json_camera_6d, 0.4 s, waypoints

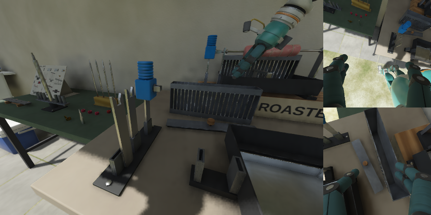R 265 -121 394, -39 71 59, 56 -32 76, 82, tips 0 -50 145, 12 49 147, -12 49 147. L -349 -227 -3, 19 66 73, 98 -7 -19, 126, tips 0 75 145, 12 -74 147, -12 -74 147. Base. Head 0 24. Camera 1056, 0 -91 -41
{"right": {"position": [0.265, -0.121, 0.394], "rotation": [-0.730, -0.628, 0.269, 0.560, -0.324, 0.763], "gripper": 0.082, "thumb": [0.000, -0.050, 0.145], "index": [0.012, 0.049, 0.147], "middle": [-0.012, 0.049, 0.147]}, "left": {"position": [-0.349, -0.227, -0.003], "rotation": [0.075, -0.747, 0.661, 0.980, -0.069, -0.189], "gripper": 0.126, "thumb": [0.000, 0.075, 0.145], "index": [0.012, -0.074, 0.147], "middle": [-0.012, -0.074, 0.147]}, "base": [0.000, 0.000, 0.000], "head": [-0.001, 0.419]}

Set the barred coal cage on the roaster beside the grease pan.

{"right": {"position": [0.265, -0.121, 0.394], "rotation": [-0.730, -0.629, 0.269, 0.560, -0.325, 0.762], "gripper": 0.083, "thumb": [0.000, -0.051, 0.145], "index": [0.012, 0.050, 0.147], "middle": [-0.012, 0.050, 0.147]}, "left": {"position": [-0.349, -0.227, -0.003], "rotation": [0.076, -0.746, 0.662, 0.980, -0.068, -0.188], "gripper": 0.126, "thumb": [0.000, 0.075, 0.145], "index": [0.012, -0.074, 0.147], "middle": [-0.012, -0.074, 0.147]}, "base": [-0.001, -0.010, 0.104], "head": [0.000, 0.417]}
